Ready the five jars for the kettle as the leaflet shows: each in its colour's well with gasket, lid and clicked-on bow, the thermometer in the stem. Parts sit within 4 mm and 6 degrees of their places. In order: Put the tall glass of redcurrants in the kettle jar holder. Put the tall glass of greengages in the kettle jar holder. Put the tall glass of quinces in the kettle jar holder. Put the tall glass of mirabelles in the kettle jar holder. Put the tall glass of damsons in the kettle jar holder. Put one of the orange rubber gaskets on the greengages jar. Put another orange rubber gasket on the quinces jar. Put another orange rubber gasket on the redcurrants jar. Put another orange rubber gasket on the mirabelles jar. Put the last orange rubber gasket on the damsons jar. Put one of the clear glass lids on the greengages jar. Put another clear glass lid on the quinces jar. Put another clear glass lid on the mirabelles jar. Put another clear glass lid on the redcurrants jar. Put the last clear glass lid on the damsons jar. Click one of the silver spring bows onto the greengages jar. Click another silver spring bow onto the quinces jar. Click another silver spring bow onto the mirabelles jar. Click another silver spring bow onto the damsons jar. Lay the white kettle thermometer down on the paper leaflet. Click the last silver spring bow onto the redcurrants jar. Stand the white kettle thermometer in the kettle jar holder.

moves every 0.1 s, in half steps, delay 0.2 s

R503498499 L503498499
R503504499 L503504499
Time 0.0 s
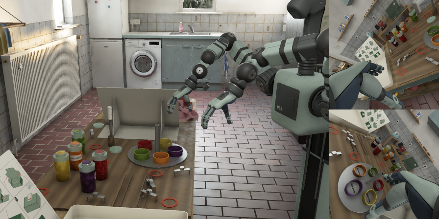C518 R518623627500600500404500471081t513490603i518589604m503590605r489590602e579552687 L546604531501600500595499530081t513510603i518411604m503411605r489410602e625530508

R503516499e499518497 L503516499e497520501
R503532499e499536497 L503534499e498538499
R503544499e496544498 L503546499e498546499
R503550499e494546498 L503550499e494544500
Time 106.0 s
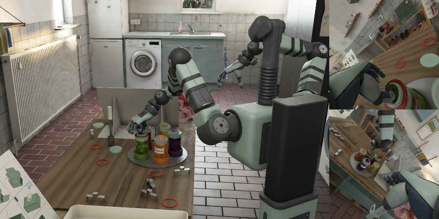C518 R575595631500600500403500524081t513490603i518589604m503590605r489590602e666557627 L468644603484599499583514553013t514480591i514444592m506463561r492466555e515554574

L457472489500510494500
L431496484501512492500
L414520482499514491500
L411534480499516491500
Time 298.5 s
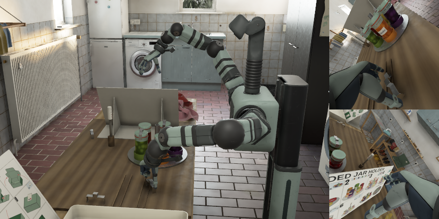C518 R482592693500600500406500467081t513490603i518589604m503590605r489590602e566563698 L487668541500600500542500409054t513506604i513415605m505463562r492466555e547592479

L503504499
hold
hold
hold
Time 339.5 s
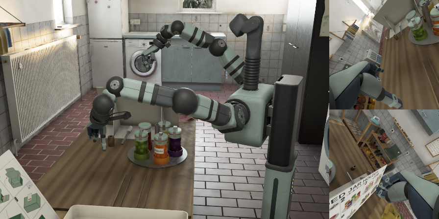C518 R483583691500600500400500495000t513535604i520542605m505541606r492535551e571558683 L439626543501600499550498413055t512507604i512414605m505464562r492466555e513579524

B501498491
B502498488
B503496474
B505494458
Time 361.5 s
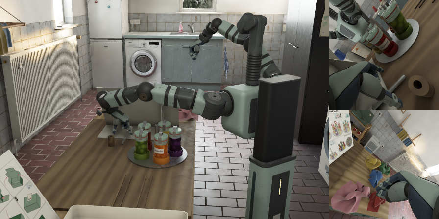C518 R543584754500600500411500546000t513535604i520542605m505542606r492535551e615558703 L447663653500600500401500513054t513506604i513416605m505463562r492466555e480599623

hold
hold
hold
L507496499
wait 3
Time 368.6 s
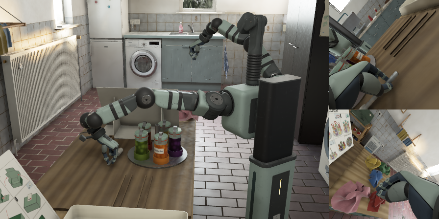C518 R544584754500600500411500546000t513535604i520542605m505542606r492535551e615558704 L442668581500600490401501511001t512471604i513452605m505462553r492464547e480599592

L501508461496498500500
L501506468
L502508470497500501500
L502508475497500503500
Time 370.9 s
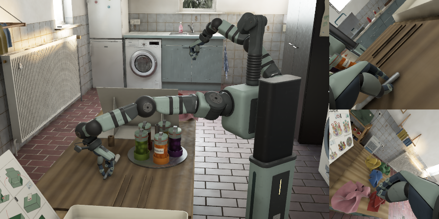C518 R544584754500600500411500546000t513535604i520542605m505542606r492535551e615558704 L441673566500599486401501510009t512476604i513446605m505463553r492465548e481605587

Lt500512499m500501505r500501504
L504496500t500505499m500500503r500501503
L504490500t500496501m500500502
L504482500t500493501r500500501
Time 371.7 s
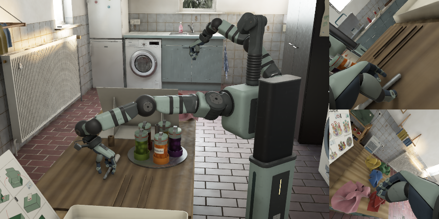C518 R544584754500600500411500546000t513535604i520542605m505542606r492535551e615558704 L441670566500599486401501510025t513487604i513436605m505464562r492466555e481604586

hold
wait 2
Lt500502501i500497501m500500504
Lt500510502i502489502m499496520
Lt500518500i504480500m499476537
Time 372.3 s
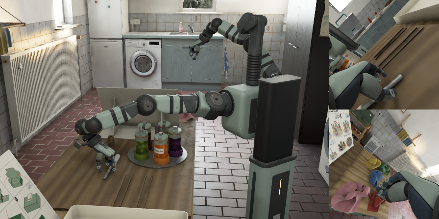C518 R543584754500600500411500546000t513535604i520542605m505542606r492535551e615558704 L441669566500599486401501510024t513486604i513435605m505464562r492466555e481603586

Lt500521498i505481498m499456537
Lt500516497i505487498m500455523
Li504493498m502466507
hold
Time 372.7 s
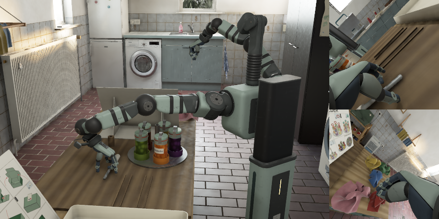C518 R543584754500600500411500546000t513535604i520542605m505542606r492535551e615558704 L441669566500599486401501510067t512504605i517415605m504435603r492466555e481603586

hold
hold
Lm500499500
Li500497499
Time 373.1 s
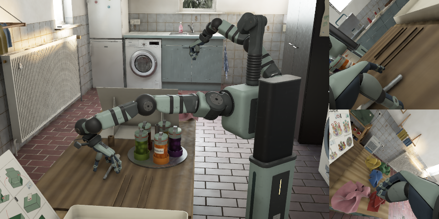C518 R543584754500600500411500546000t513535604i520542605m505542606r492535551e615558704 L441669566500599486401501510081t512510603i520414605m506411605r492466555e481603586

L504494500499500502500t500492501i500501500m500503500
L504484502497500501500t500488501i500505500m500507500
L504474510493502501500t500486501i500508500m500510500e498474521
L508464523486502503500t500488500i500507499m500511500e496456542
L510460539479502504500t500488500m500511500e493452562
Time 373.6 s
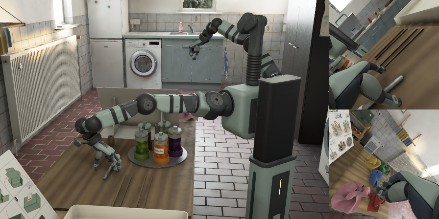C518 R543584754500600500411500546000t513535604i520542605m505542606r492535551e615558704 L441666567499599484401501511069t513500604i519420607m506417605r492466555e481600588

L511468557472502504500t500494500i500505499m500511500
L514478571468502504500t500494500i500507500m500511500
L515488578466502503500m500505500
L514494580465502505500m500504500
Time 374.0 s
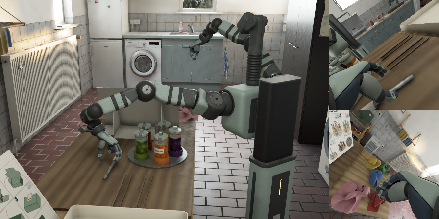C518 R544584754500600500411500546000t513535604i520542605m505542606r492535551e615558704 L443659578496593464401500512048t513490604i519427605m506430605r492466555e480591605

L515498578467502506500i501504500
L516502572470502505500t500496500i500502500m500503500
L513506557475502503500t500501500i500501500m500501500
L509510541481502503500t500500501i500501500
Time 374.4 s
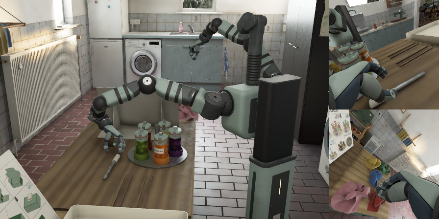C518 R543584754500600500411500546000t513535604i520542605m505542606r492535551e615558704 L445659595492581442401500514041t513487604i520433606m505434605r492466555e483592626

L506512526488502504500t500501500i500502500
L506512516492500503500
L506508507496500500500
L504504502
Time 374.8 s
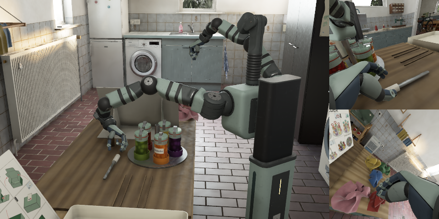C518 R543584754500600500411500546000t513535604i520542605m505542606r492535551e615558704 L446661601489573433401500515040t512487604i520434606m505435605r492466555e484595633

hold
hold
hold
hold
hold
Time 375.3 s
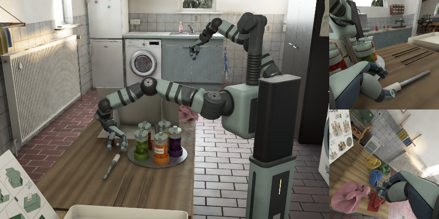C518 R543584754500600500411500546000t513535604i520542605m505542606r492535551e615558704 L446662601490573432401500515040t512487604i520435606m505435605r492466555e484596633

L503506499
L503516497
L504522495500498500500
L506524496
L505524498
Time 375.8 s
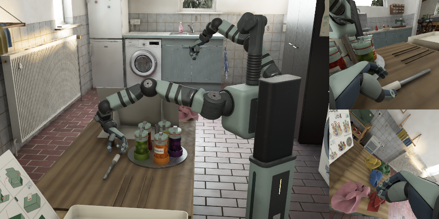C518 R544584754500600500411500546000t513535604i520542605m505542606r492535551e615558704 L446665601490573432401500515040t512487604i520435606m505435605r492466555e483598633

L503520499
L503516499
L504512500
L504508500
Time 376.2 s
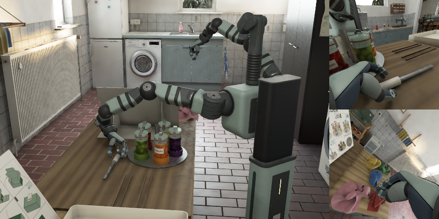C518 R543584754500600500411500546000t513535604i520542605m505542606r492535551e615558704 L446670601490573432401500514040t512487604i520435606m505435605r492466555e483602633

L503504499
hold
hold
hold
hold
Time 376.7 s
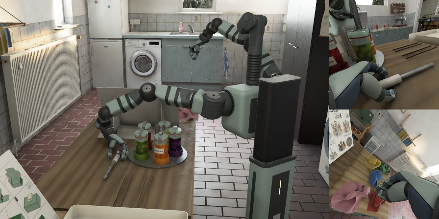C518 R544584754500600500411500546000t513535604i520542605m505542606r492535551e615558704 L446672601490573432401500514039t512487604i520435605m506435605r492466555e482603633

Lt500498500i500502499m500501500
Lt500495500i500506499m500505500
Li500505500
Lt500496500i500504500
Lt500497500i500504500m499505500
Lt500497500i500504500
Lt500496500i500504500m500505500
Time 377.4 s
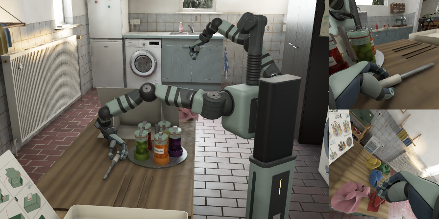C518 R544584754500600500411500546000t513535604i520542605m505542606r492535551e615558704 L446672601490573432401500514029t513482604i520441605m506439605r492466555e482603633

Li500504500m500505500
L503500499t500496500i500504500m500505500
Lt500496500i500504500m500505500
Lt500496500i500504500m500505500
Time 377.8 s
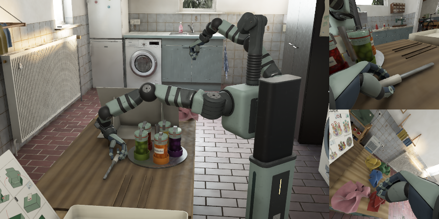C518 R544584754500600500411500546000t513535604i520542605m505542606r492535551e615558704 L446672601490573432401500514021t513478604i520446605m506444605r492466555e482603633

Lt500501500i500499500m500505500
Lt500497499i500502499m499502499
Lt501488496i499505498m499505497r500500499
Lt502479493i499510497m499508496r500500497
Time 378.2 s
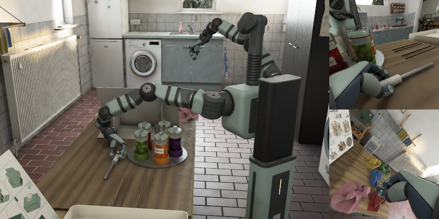C518 R544584754500600500411500546000t513535604i520542605m505542606r492535551e615558704 L446671601490573432401500515018t513478605i520447605m506447606r492466555e482603633

Lt502478492i498511497m499510496
hold
Lr500500498
Lt502480493i499511496r500500498
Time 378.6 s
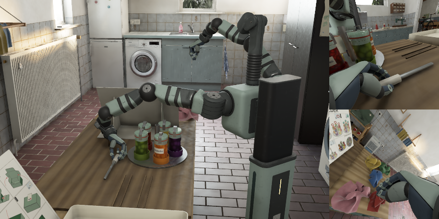C518 R544584754500600500411500546000t513535604i520542605m505542606r492535551e615558704 L446672601490573432401500514014t513475604i520448605m505447605r492466552e482603633

Lr500500498
hold
L504500500502500501500r500500498
L504496502
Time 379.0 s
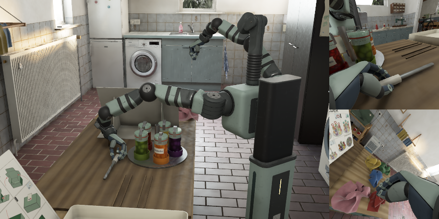C518 R544584754500600500411500546000t513535604i520542605m505542606r492535551e615558704 L446672601490573432401500514014t513475604i520448605m505448605r492466550e482603633

L505492504504500500500
L506486507506500500500t501483494i498509497m500508496r500499498
L507480509507500499500t501486496i498507498m500507497
L508474512509500499500
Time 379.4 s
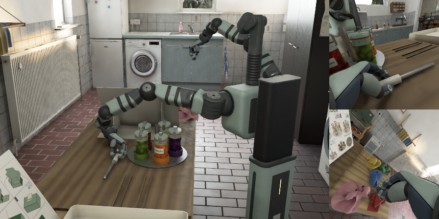C518 R543584754500600500411500546000t513535604i520542605m505542606r492535551e615558704 L446670602490575435401500514014t513475604i520448605m505448605r492466548e483601633

L509470515512500498500r499499499
L510466517514500497500
L511462520516500498500
L512456524519500497500
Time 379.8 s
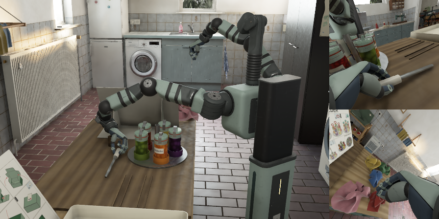C518 R544584754500600500411500546000t513535604i520542605m505542606r492535551e615558704 L447665606491580441401500515015t512475604i520448605m505448605r491465547e484594632

L513452527521500496500
L514450528521498496500
L513448525519498497500
L511454520516500498500
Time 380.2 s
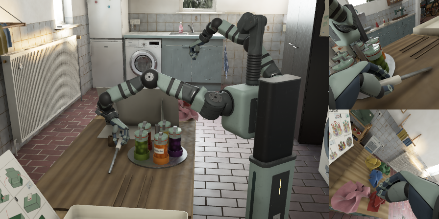C518 R543584754500600500411500546000t513535604i520542605m505542606r492535551e615558704 L450655612494589454401501514015t512475604i519448605m505448605r491464547e486583627

L510464517513500499500
L508474512509500499500t502484495i499509497r500499500
L506482507505500498500t502481493i499510496m500508496
L504492502503500499500t502479493i499511496m499509496
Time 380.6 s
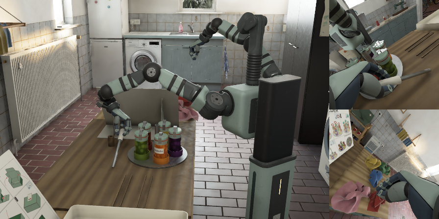C518 R544584754500600500411500546000t513535604i520542605m505542606r492535551e615558704 L451647617495593464401500514015t512475604i520448605m505448605r491464547e488577622

hold
L503498499i498510496
Lm500509496
L504496500
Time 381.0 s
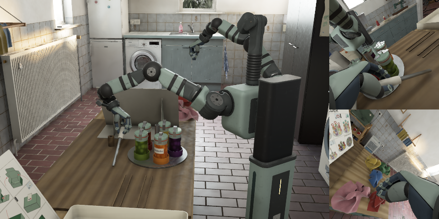C518 R543584754500600500411500546000t513535604i520542605m505542606r492535551e615558704 L451647617496594465401501514013t512474604i520449605m504448605r491464547e488576621

R505494498e496498500 L505492498
R505484498e496486500 L503482497e499486502
R505472498e496474500 L503470499e497476501
R504462500e494466500 L504460500e498466499
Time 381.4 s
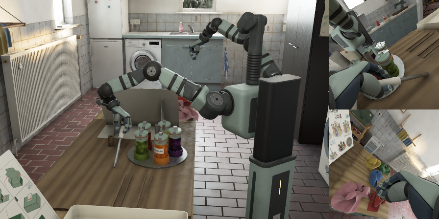C518 R544582754500600500411500546000t513535604i520542605m505542606r492535551e615556704 L451645617496594465401501514013t512475604i520450605m505448605r491464547e488574621

R503452499e489462495 L504452500e499460497
R503448497e483462493 L503446499e500458496
R503450497e487462495 L503450499e499458497
R505456498e492462499 L504456500e498462499
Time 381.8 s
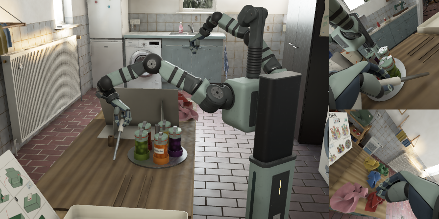C518 R543572754500600500411500546000t513535604i520542605m505542606r492535551e614548703 L451635617495594465401501514013t512475604i520450605m505448605r491464547e488565621

R504458500e496462500 L504458500e497462501
R504460500e496462500 L504456500e497462501
R505458498e494462500 L503456497e498462499
R505460498e495464502 L503460497e497464501
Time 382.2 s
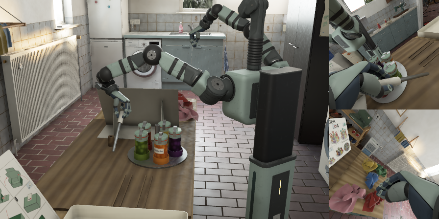C518 R543562754500600500411500546000t513535604i520542605m505542606r492535551e613538702 L451625617496594465401501514013t512475604i520450605m505448605r491464547e488555621

R503460497e495462502 L503460499e497464501
R503458497e494462500 L504454500e498462499
R505460498e496462500 L504456500e498462499
R505460498e496462500 L505458498e498464499
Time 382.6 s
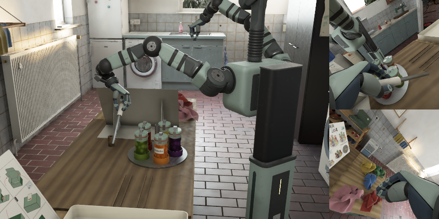C518 R543553754500600500411500546000t513535604i520542605m505542606r492535551e613529702 L451616617496594465401501514013t512475604i520450605m505448605r491464547e488546621

R505460498e496464500 L505460498e497464501
R505462498e496464500 L504460500e497466501
R505462498e493466501 L503460499e497466501
R505460498e492464499 L503458499e498464499
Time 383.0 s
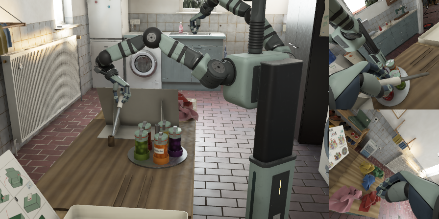C518 R543544754500600500411500546000t513535604i520542605m505542606r492535551e614520702 L451607617496594465401501514013t512475604i520450605m505448605r491464547e488537621

R503464497e497464503 L504462500e497466501
R505472498e505464509 L504470500e494470504
R504484500e503478508 L505482498e494484504
Lt503481493i498509497
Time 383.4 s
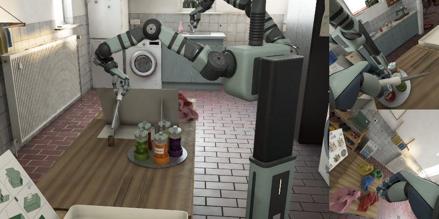C518 R543537754500600500411500546000t513535604i520542605m505542606r492535551e615512703 L451600617496594465401501514013t512475604i520450605m505448605r491464547e488529621

Lt503486496i498506498m500506498
hold
R506498496 L503496499
Lt501486495
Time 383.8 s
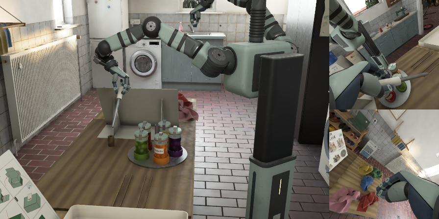C518 R543536754500600500411500546000t513535604i520542605m505542606r492535551e615510704 L451599617496594465401501514014t513475604i519449605m505447605r491464547e488529621

B498500500
B488498502
B474495506
B460492509
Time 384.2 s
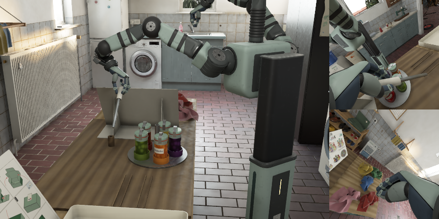C518 R544537754500600500411500546000t513535604i520542605m505542606r492535551e616510702 L452600616496593465401501514014t513475604i519449605m505447605r491464547e489528619

B450491510
Lt501485495i499508497m500507497 B445490511
Lt501483495i499509497m500508497 B446490511
Lt501481493i499510496m500509496 B452491510
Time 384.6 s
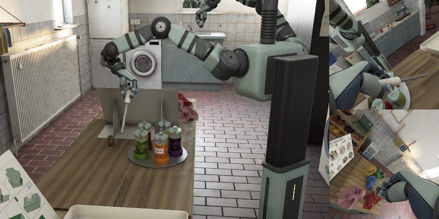C518 R555535734500600501410499543000t513535604i520542605m505542606r492535551e629510686 L467599594497594465401500511014t513475604i519449605m505447605r491464547e503528600

Lt501486495i499507497m500507497 B462493508
Lt501487496 B475496505
Li499507498 B490498502
hold
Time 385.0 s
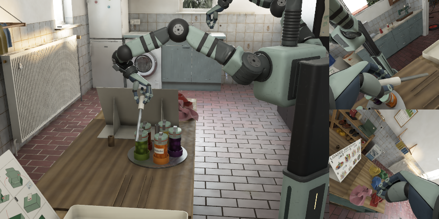C518 R564536719500600500409500541000t513535604i520542605m505542606r492535551e636511674 L479599578497594465400500508014t512475604i520449604m505447605r491464547e515529584

hold
hold
hold
hold
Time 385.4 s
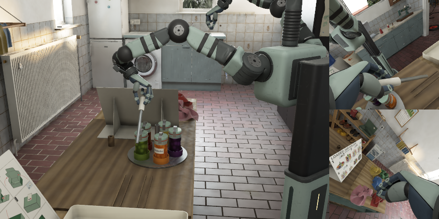C518 R562537721500600500409500541000t513535604i520542605m505542606r492535551e637511674 L478600579498593464400501509014t512475604i520449605m505447605r491464547e515529584

hold
hold
hold
hold
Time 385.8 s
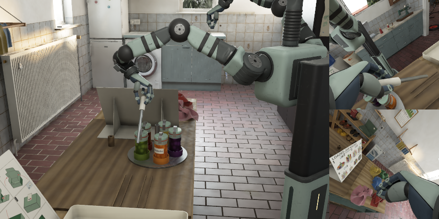C518 R563536719500600500409500540000t513535604i520542605m505542606r492535551e637510674 L479599578497594465400500508014t512475604i520449605m505447605r491464547e515529584

L504490500
L507480499
L508470501
R508498497 L511466511502502501500
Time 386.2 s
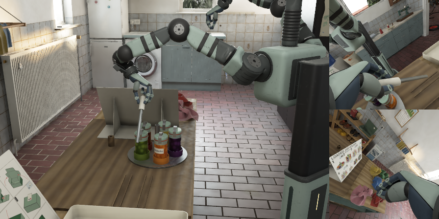C518 R563536720500600500409500540000t513535604i520542605m505542606r492535551e637510674 L478597578498594465400501509014t512475604i520449605m505447605r491464547e516527584

L514464528509504499500t502484494i498508497
L517464542513504499500t502481494i498509497m500508497
L521472552520504498500t502479492i498510496m500509496
L524480556528504496500
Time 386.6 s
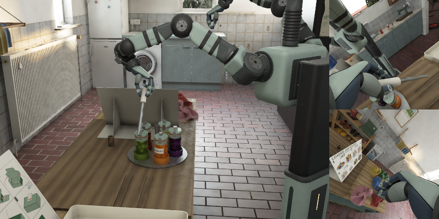C518 R563536720500600500409500541000t513535604i520542605m505542606r492535551e638510674 L480590584497595470401500511014t512475604i519449605m505447605r491464547e518523582

L524486556532504496500m500510496
L523490553535504495500t502482494i499509497m500509497
L522494550535504495500t501487496i499507498m500507498
L521496548535504495500m500507497
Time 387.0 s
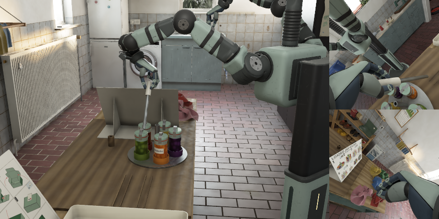C518 R563536720500600500409500541000t513535604i520542605m505542606r492535551e637510674 L485587598500600493401501514013t512474604i519449605m505447605r491464547e520520576

L518496544533504494500
L518498540533504494500
L518498536535502495500
L516500530533502494500
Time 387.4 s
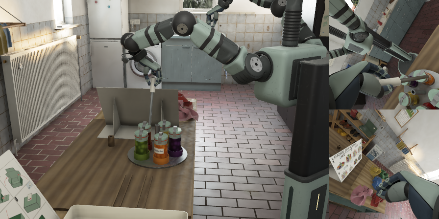C518 R563536720500600500409500541000t513535604i520542605m505542606r492535551e637510674 L488587609504598519401501517014t512475604i520449605m505447605r491464547e518522571

L513504525528502494500
L510504517521502496500
L508504512514502497500
L508504508512502498500
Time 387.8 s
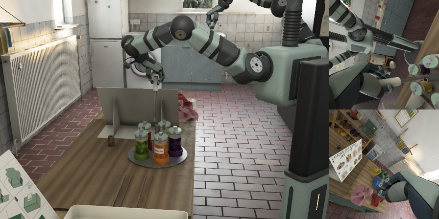C518 R563536720500600500409500541000t513535604i520542605m505542606r492535551e637510674 L491588615508592539402501519014t512475604i520449605m505447605r491464547e517525566

L506504502
L504504500
hold
hold
